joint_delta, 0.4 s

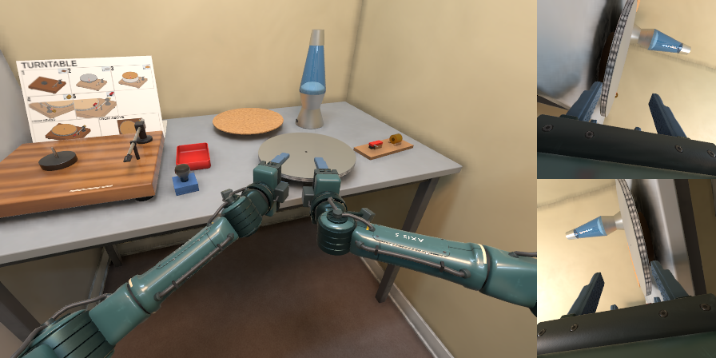R joints 63 34 -82 99 -19 -66 3, 642 -131 70, 99 -4 -9, -9 2 -100, 70. L joints 45 8 -52 80 -13 -30 -38, 665 -50 71, 89 -44 -9, 9 -1 100, 70. Torso joints 245. Base. Head -1 34. Camera 118 -2 412, 83 -2 -55, -2 -100 0

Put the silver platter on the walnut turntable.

R502477508404493573520500 L537442511352475579511500 B500500500
